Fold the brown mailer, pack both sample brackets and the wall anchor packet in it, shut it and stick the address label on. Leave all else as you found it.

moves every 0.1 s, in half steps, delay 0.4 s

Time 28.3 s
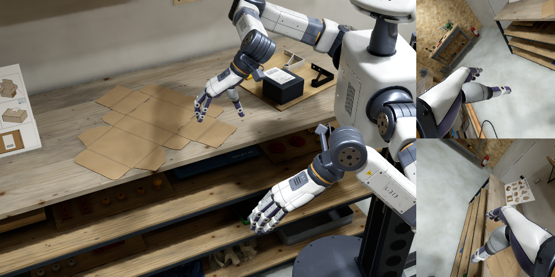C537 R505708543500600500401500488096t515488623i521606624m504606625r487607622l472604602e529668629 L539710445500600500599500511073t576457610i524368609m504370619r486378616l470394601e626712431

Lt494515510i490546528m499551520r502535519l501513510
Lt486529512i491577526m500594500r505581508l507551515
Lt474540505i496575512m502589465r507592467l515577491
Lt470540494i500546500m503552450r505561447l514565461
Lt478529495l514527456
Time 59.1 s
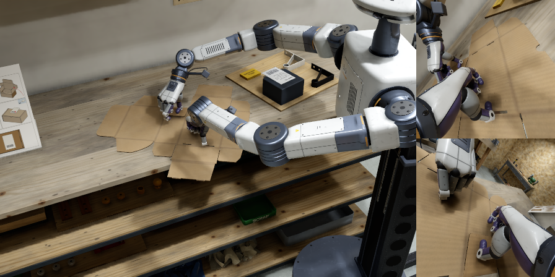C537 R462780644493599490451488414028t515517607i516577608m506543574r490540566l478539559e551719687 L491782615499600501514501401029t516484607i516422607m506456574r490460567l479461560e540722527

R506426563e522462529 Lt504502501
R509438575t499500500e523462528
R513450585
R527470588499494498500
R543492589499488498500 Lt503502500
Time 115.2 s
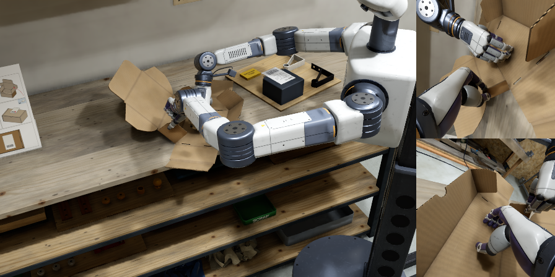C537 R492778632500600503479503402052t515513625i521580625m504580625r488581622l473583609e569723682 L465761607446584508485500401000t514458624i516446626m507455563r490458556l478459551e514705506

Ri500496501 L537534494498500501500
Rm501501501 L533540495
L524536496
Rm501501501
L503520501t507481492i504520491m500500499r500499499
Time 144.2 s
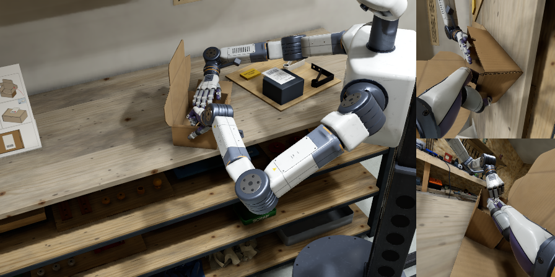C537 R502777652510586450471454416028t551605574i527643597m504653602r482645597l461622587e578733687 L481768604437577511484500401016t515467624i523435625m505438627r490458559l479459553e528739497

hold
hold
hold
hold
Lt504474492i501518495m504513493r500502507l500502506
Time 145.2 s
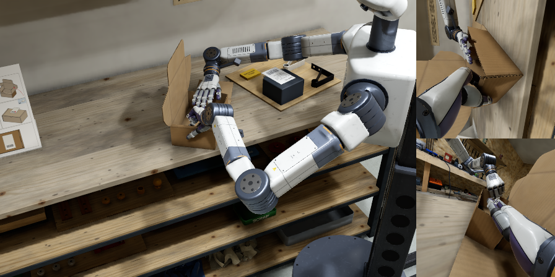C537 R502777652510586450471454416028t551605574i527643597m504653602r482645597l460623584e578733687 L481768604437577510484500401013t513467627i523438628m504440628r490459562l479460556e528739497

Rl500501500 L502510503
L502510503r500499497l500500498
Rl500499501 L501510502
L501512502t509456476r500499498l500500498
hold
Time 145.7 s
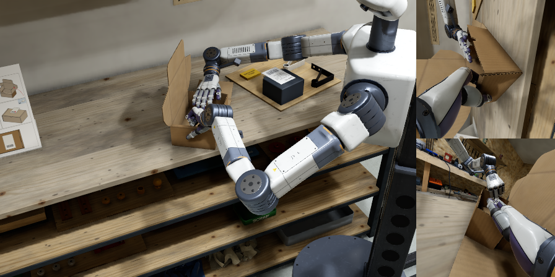C537 R502777652510586450471454416028t551605574i527643597m504653602r482645597l461623585e578733687 L480768603436576510484500401007t514463626i526441627m506442627r490458559l479459554e528739497

Rl499500500 L501512502
Rl499500501
hold
Rl499500500
Rl501498502
Rl500500499 Lt510456476i493527487l500499500
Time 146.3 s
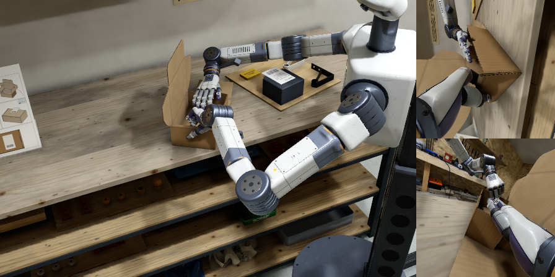C537 R502777652510586450471454416028t551605574i527643597m504653602r482645597l460622585e578733687 L480768603436576510484500401007t513463626i526441627m505442627r490457556l478459551e528739497

Rl500502497 L501516502t510462481i494524489m500520489
L501520502t510467485i495522491m500517491
Rl500503495 L501524502t510470487i497520492m501515492
Rl500503495 L500530500t511472489i495518493m502514494
Rl500503495 L503536501t509473490i490517493m499513494
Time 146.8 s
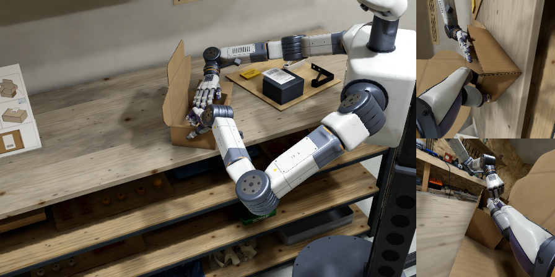C537 R502777652510586450471454416028t551605574i527643597m504653602r482645597l461620589e578733687 L480768603436576510484500401006t513463626i525441627m505442627r490457556l478459551e528739497

Rl499503495 L502536499t504475491i495512496m500511495
Rl499502495 L498536501
Rl499502495 Lt506476492i499511496
Rl499502495 Li498509496m499509495
Rl500500498 Lt506477492
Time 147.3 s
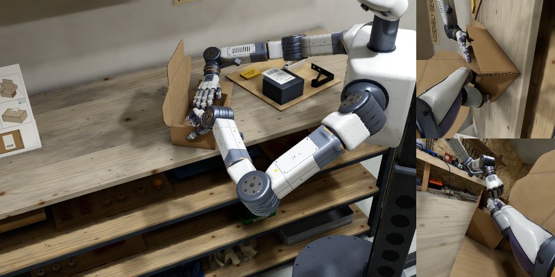C537 R502777652510586450471454416028t551605574i527643597m504653602r482645597l461622587e578733687 L481770603435576511484501401005t512464626i523444626m506444627r490457556l478458551e528740497

Rl499503494
Rl499503493 Lt505483495i498506498m499506497
Rl499504491 Lt502494499i499502500m500502500
Rl499502493 L499532498t500501500i500499500m500499500
Rl499502495 Lt500503500i500497500m500497500
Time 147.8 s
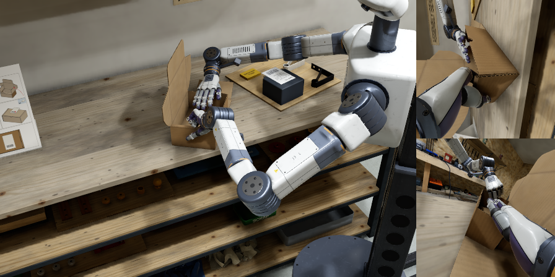C537 R502777652510586450471454416028t551605574i527643597m504653602r482645597l460622586e578733687 L481770603435575511484501401004t510465626i525446626m507446625r490457555l478458551e529740497

Rl500501498 Lt500504500i501494500m500495500r500500501
Rl500500501 Lt503505499i501491500m500491500r500501504l500501501
Lt505502498i500492499m499494500r501504507l501503504
Rl500499503 Lt504499499m499498500r501502509l501502506
Rl501499503 Li498498499r501502511l501501504
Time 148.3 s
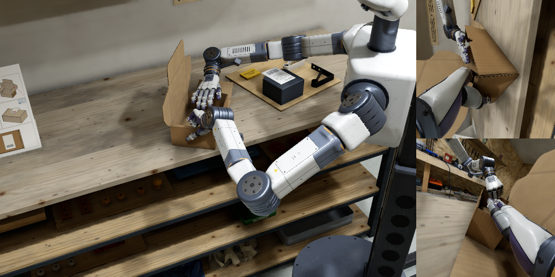C537 R502777652510586450471454416028t551605574i527643597m504653602r482645597l459627576e578733687 L481771603436576511484501401010t510468626i524444626m507443626r490457554l478458551e528740497

Rl501499503 L497532499t501498500i499502500r500501511
Rl501499503 Lm500502499r500500516l500500502
Li500503501r500499516
Rl500499502 L494536502m500502499r500497515
L494540502t500499500i500502500m500502499r500497514l501500502
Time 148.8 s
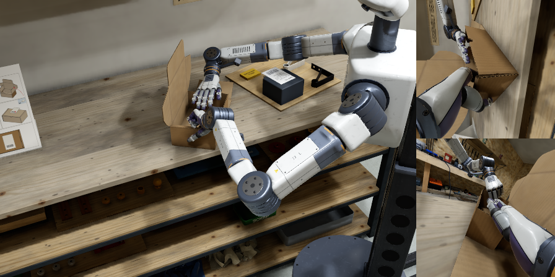C537 R502777652510586450471454416028t551605574i527643597m504653602r482645597l459626579e578733687 L481770603436576511484501401019t514470625i524435625m506437626r490460558l478460556e529740497

Rl500498502 Li500502499r500496514
Rl500498503 Lm500501500
L491542501r500496513l500501501
Rl500498503 Lr499496513
Li500502500m500501500r499496514
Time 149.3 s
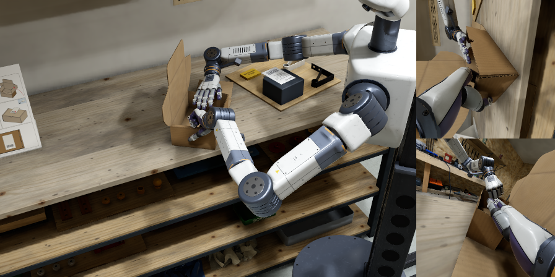C537 R502777651510586450470454416028t551605574i527643597m504653602r482645597l460625582e578733687 L482770603435575512484502401015t515468625i524438626m506438625r490461564l478460558e529740496

Rl500499501
Lt500494500i500501500r500498505
L492540503r500499502l501500500
L491538501t500497500r500499501
L493534500t502486495i499508498m500507497r500500501l501499499
Rt501500499l500500499 L493530500495502496500t504471487i497515495m499514494r500499500l501500497
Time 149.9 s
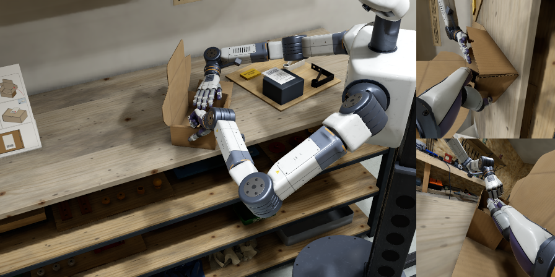C537 R502777651510586450471454416028t551605574i527643597m504653602r482645597l460622586e578733687 L482770603435575513484502401015t515468625i524438626m506438626r490461565l478461560e529740496

L493526500t505461480i497520492m499518491r500499498
Rl500501499 L494524499r500499498l501500497
Rl501499501 L494520499t505462480m498515492r500499498
Rt501500501l501499501 L496518501l501500498
Rl501500500 L494514499501502497500l500500498
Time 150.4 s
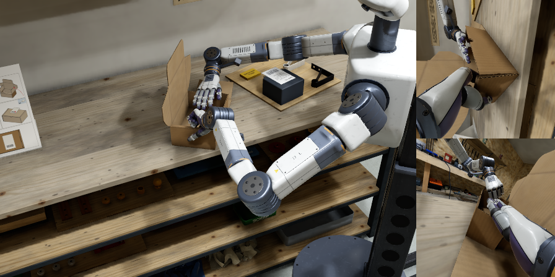C537 R502777652510586450471454416028t551605574i527643597m504653602r482645597l460622586e578733687 L481770603436576511483501401011t515466625i524440625m506441625r489459561l479461558e528740497

Rt499500501l500500501 L494512499r500501499l500500498
L494510499502502499500i496513494l500499498
Rl499501500 L493508500
Rt499500500 L493504500m503513493r500501498l500499498
Rt498501500
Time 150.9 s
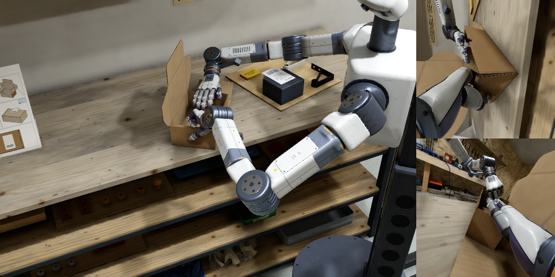C537 R502777652510586450471454416028t553605574i527643597m504653602r482645597l461622586e578733687 L481770603437577510483499402003t515464624i525446623m503445623r489456558l479461555e528739497

Rl499501499
Lt503465482i496515493l500499499
Rt501499500
hold
Rt502498501 Lt503468484i500513494m496511494l501499500
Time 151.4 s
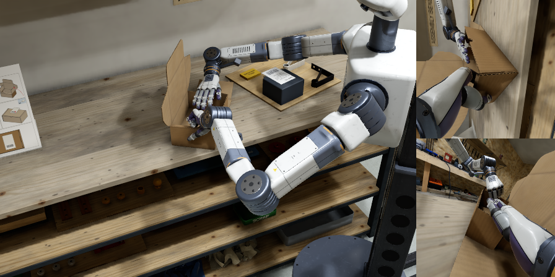C537 R502777652510586450471454416028t551605574i527643597m504653602r482645597l460623585e578733687 L480770603437577511482500402003t516463624i524445624m508445623r489457556l478460552e528739496

Rt501499501 L496512501t503474488i501510496m497509496
L496518501t502478491i500508497m497507497
L496526501t502480492i499507497m499506497
L496532501t501482494i499506498
Rt499501500l501499500 L496532501t502483493i499504498m500505498
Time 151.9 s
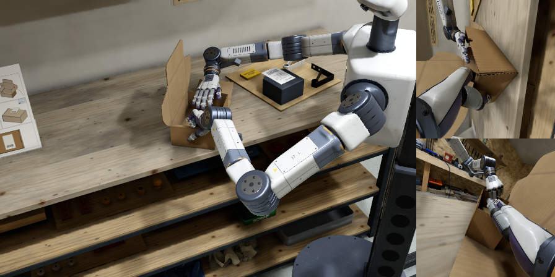C537 R502777652510586450471454416028t552605574i527643597m504653602r482645597l460624584e578733687 L480770603437577512482500402003t515463624i521445624m508444623r489457556l478459551e528739496

Rt499501499 Lt502484494i499504499m500504499
Rl500500498
Rl500499500 Lt502485495i500503499m499503499
Rt498501500l500501498
Rl500502497
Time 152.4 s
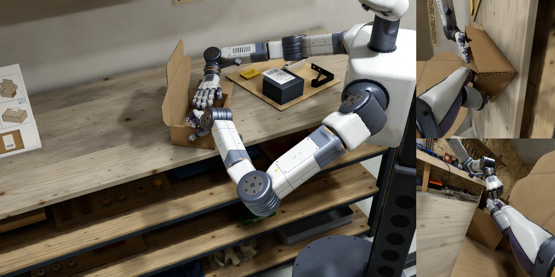C537 R502777652510586450471454416029t552604575i527643597m504653602r482645597l460623585e578733687 L480770603436576512482501402004t514464624i523445624m506444623r489456555l478458551e528739496

hold
Rt501499500l500498503 Lt502486496m500503499
hold
Rt502498500l500497504
Rt500500501l500501500
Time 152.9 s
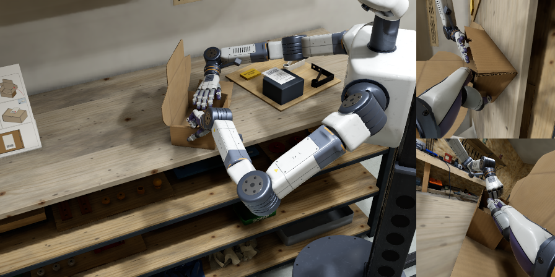C537 R502777652510586450471454416027t551606574i527643597m504653602r482645597l460624582e578733687 L480771603436576512482500402005t514464624i523444624m506444623r489456555l478458551e528739496

Rl500501500
Lt502489496i499502499m500502499
Rl500498502 L496532501t501496499i500501500m500501500
Rt501499500 Lt500501500i500499500m500499500
Lt500502500i500497500m500497500
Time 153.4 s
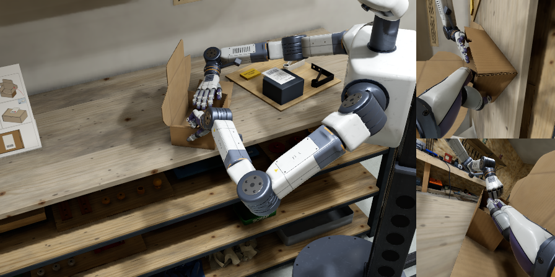C537 R502777652510586450471454416028t551605574i527643597m504653602r482645597l460622585e578733687 L480771603436576512482500402005t514464624i523445624m506444624r489456555l478458551e528739496

Rt502499500l500499501 L496534498r500500501
Li500499500m500499500
Rl500499501 L498534497
L498536497
Rt499500499
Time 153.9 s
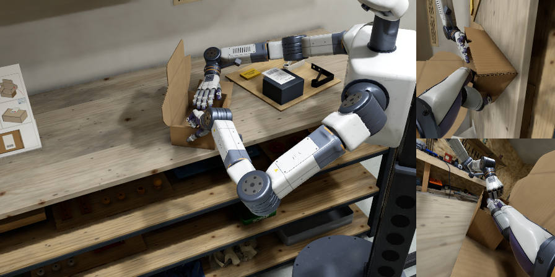C537 R502777652510586450471454416028t551605575i527643597m504653602r482645597l460621586e578733687 L480771603436576512482500402009t514467624i523444624m506443623r489457554l478458551e528740497

hold
Rt499501499 Lr500499502
Rt502500500l500501500 Lt500498500
Rt503499500 Lr501499503
Rt499500500l500502498
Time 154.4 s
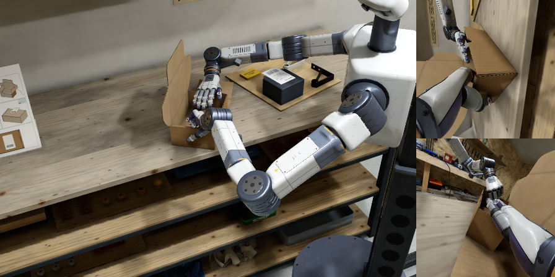C537 R502777652510586450471454416028t552605574i527643597m504653602r482645597l460621587e578733687 L480771603436576512482501402011t514468624i523442624m506442623r489457554l478458551e528740497

Rt499500500
Rt500500501 Lt501498499
Rl499501499
Rt500500501 Lr500500503
Rt499500500l499501499
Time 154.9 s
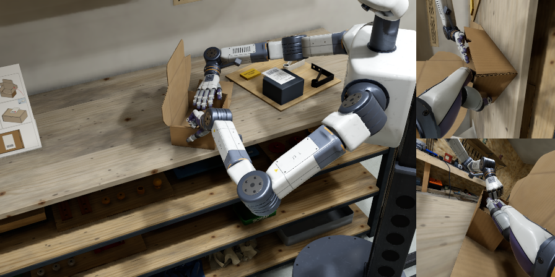C537 R502777652510586450471454416028t552605574i527643597m504653602r482645597l460622586e578733687 L480771603436576512482501402010t514467624i523442624m506442623r489456554l478458551e528740497

Rt498500500l500499501
R496508501l501498502
R496496498t498501500 Lr500499503
R496478493l500501499
R493452493497502495500t502500500l500501499 L498532497
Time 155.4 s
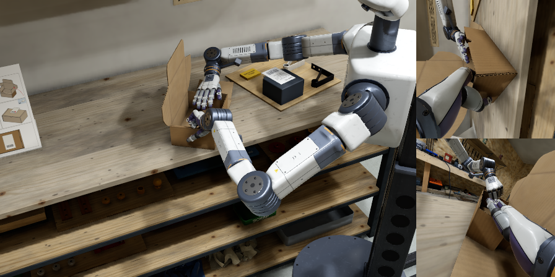C537 R502777652510586450471454416028t552605574i527643597m504653602r482645597l460624584e578733687 L480771603436576512482501402010t514467624i523442624m506442623r489457555l478458551e529740496

R490432499497506492500t505499500 L498530497
R494426516502506492500
R498430537506504494500t503499500e512458528 L496528498r500500503
R504450567513502501500e511456531
R508472588516500506500t501499500e513462527 Lt501498500
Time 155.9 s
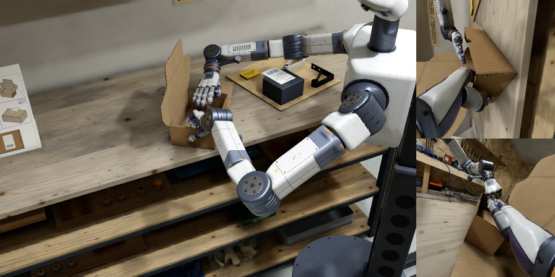C537 R502772650511585449470454417027t550606574i527643597m504653602r482645597l460624585e579732689 L480771603436576513482501402010t514467624i523442624m506442623r489456555l478458551e529740496

R511482599518498509500e514466524 L496526498
R511484599518498509500e512468521
R509486597519498511500e509470518 L496524498
R509486597519496511500e506466513
R511486599519496511500t500501500 L497522499r499499503
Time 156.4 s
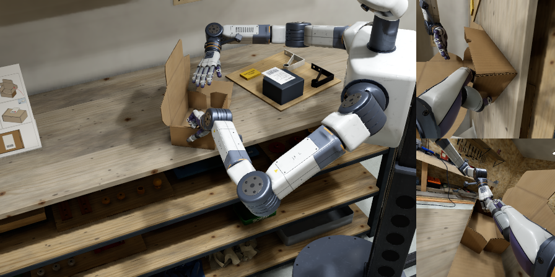C537 R503757663510589455466461414029t555604574i527643597m504653602r482645597l460623585e582723696 L480771603436576512482501402010t514467624i523442624m506442623r489456555l478458551e529740496

R511486599521498510500
R509486597521498510500 L497520499
R510488587518498509500 Lr500500503
R505494554511498505500
hold
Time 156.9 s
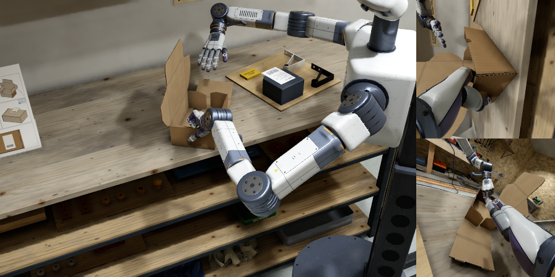C537 R507752689502596471472473408030t556603574i527643597m504653602r482645597l460623585e584714700 L480771603436576512482501402009t514467624i523442624m506442623r489456555l478458551e529740496

Lt500499500r501500503
hold
hold
Lr500500502
hold
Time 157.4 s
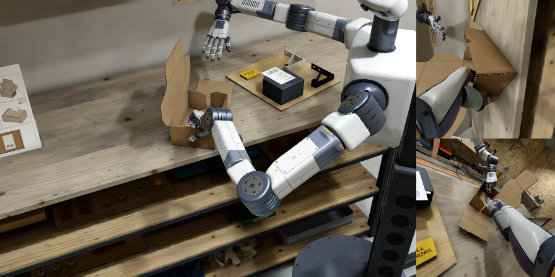C537 R510749706495598483475482405029t556604574i527643597m504653602r482645597l460623585e583709700 L481771603436576512482501402009t514467624i523442624m506442623r489456555l478458551e529740496

R494504502
Lt500500499
hold
hold
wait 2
Rt504497502i500498503m500499501 Lr500500502
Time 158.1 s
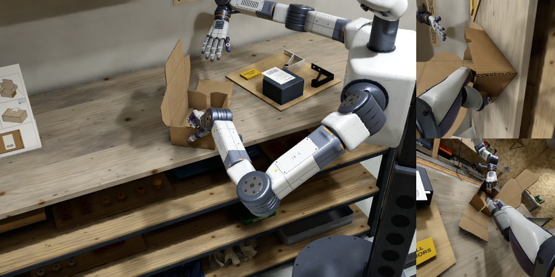C537 R509750706496598483475482405029t556604574i527643597m504653602r482645597l460623585e583709700 L480771603436576512482501402010t514467624i523442624m506442623r489456555l478458551e529740496

Rt520478513i499491510m501492507r500489510l500497503
Rt520449532i498477521m502481515r502447523l502477516
Rt496422544i497468523m502465520r506407501l512435513 Lt500500501
Rt452410538i498476516m501465516r507412461l518422481
Rt445435520i499484508r505451450l513444459
Rt457463503m500487502l510481466
Rt481483497r501499491
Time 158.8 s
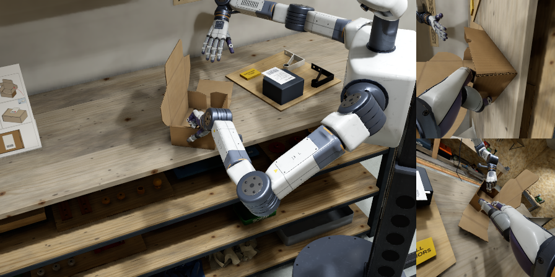C537 R509750706496598483475482405040t574584587i526634607m505645610r483627611l461617591e583709700 L480771603436576512482501402010t514467624i523442624m506442623r489456555l478458551e529740496

Rt491492498r500500495l501500495
R497504502t496496499 L498520501
R502504506 L499520506498502497500r500500501 B500500503
R508502512500502500500 L501520512499504498500 B500500506
R514502517500504500500 L501520519497504499500 B500500509
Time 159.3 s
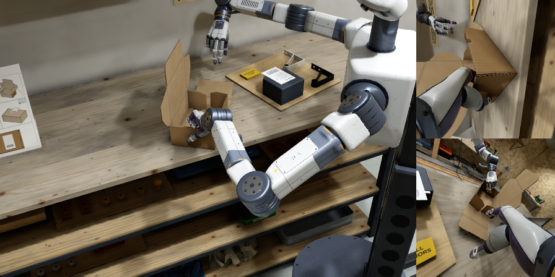C537 R509750706496598483475482405096t519492624i524606624m506607625r490540570l478539564e583709700 L480771603436576512482501402010t514467625i523442624m506442623r489456555l478458551e529740496

R519502521500506500500 L501520523497504499500 B500500511
R524504525500506500500 L504518528499506498500t500499499 B500500514
R529504529499506498500 L505518533499506498500r500500502 B500500516
R531502532499508498500 L506518537498508497500 B500500518
R535502534500508500500e546498529 L506518542499508498500e489500534 B500500520
